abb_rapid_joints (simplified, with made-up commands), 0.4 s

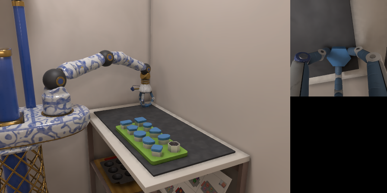R joints -24 71 -14 44 14 67 -32, 664 207 24, -1 0 -100, 70 72 0, 47, tips 0 -30 146, 27 16 146, -28 16 146. Torso joints 581. Base. Camera -75 -1296 542, 43 86 -27, 90 -44 0
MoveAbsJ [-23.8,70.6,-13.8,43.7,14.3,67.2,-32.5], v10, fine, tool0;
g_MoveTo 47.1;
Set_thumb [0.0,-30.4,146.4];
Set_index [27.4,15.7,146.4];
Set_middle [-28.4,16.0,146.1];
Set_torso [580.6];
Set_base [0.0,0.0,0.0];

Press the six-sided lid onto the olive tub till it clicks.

MoveAbsJ [-23.5,67.5,-14.0,47.4,14.2,66.7,-32.7], v40, fine, tool0;
g_MoveTo 30.1;
Set_thumb [0.0,-12.1,139.6];
Set_index [3.9,2.2,135.9];
Set_middle [-5.9,3.3,136.2];
Set_base [0.0,0.1,0.0];
